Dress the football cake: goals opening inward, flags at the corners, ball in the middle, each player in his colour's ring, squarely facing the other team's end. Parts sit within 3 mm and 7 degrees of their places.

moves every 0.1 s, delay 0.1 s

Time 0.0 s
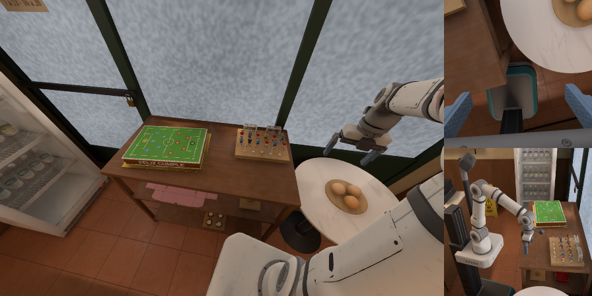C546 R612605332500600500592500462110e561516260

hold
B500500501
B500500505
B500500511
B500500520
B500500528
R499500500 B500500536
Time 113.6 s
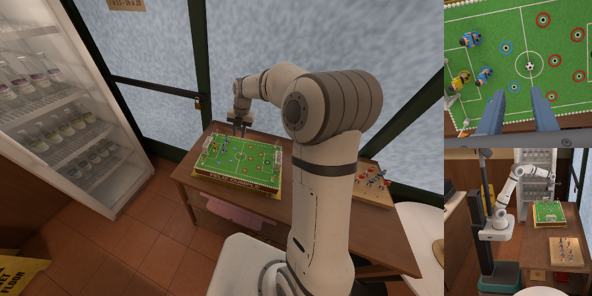C546 R524620379500600500592500460029e539528293

R565510484499521499500
R565510485500522500500
R566511485500522500500
R566510485500522499500
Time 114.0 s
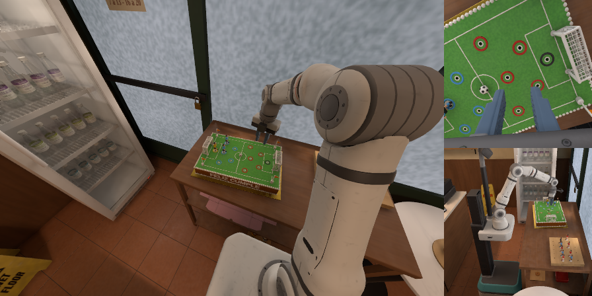C546 R551624372499600499577500436029e549525288

R565511485499523499500
R565511484499523499500
R566511484500522499500
R566510484500522499500
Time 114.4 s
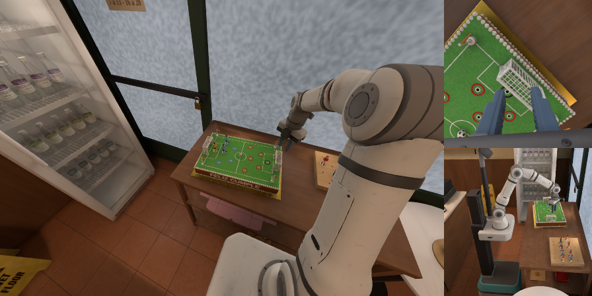C546 R577628366499600499553499415029e559525287

R565510485500522500500
R565511485500522500500
R566512485500522499500
R566511484500523499500
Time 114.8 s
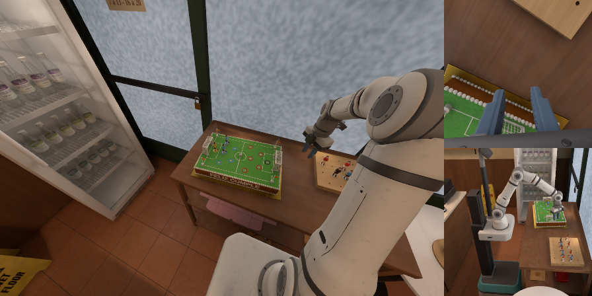C546 R604633360499600499524500403029e570527287

R565511485500523499500
R565511485500522499500
R564511485500521499500
R562510485500519499500
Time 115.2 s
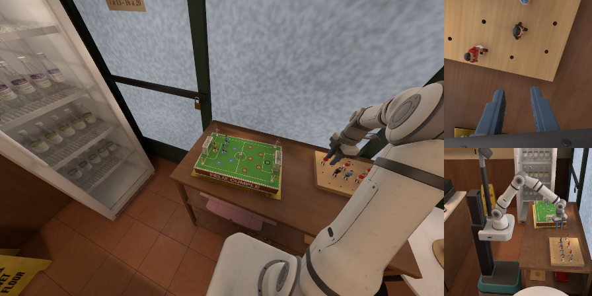C546 R631637353499600500492500400029e582532289

R554511487500516499500
R543512490500512499500
R529512494500508500500
R515511497500504500500
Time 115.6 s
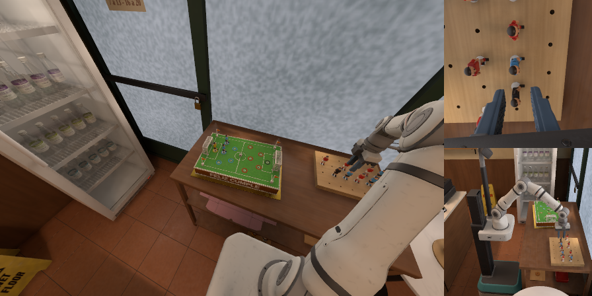C546 R653642348500600500469500405029e595539290

R505509499500502499500
R500504500500501499500
hold
hold
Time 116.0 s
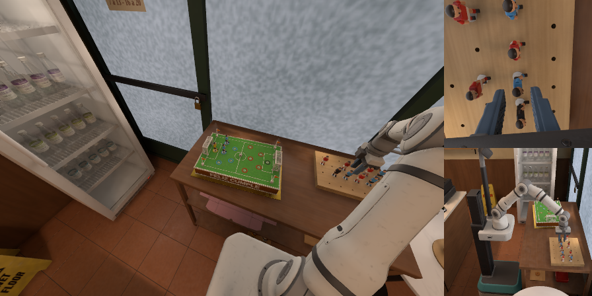C546 R657646347500600500465500406029e598542290

R499507500
R499514500
R500522500
R500524500
